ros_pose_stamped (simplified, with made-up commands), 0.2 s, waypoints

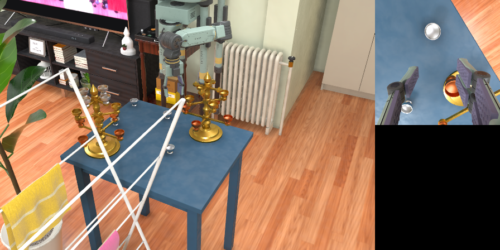R 651 249 173, 0 1 -100, -79 61 1, 57. Base. Camera 2013 1039 1044, -73 -39 -56, -47 88 0
pose: {position: {x: 0.6510, y: 0.2492, z: 0.1726}, orientation: {x: -0.443, y: 0.896, z: 0.005, w: 0.003}}
gripper: {position: 0.0573}
base: {forward: 0.0000, left: 0.0000, turn_left: 0.000}

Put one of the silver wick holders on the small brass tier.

pose: {position: {x: 0.6387, y: 0.2233, z: 0.1212}, orientation: {x: -0.443, y: 0.896, z: 0.001, w: 0.002}}
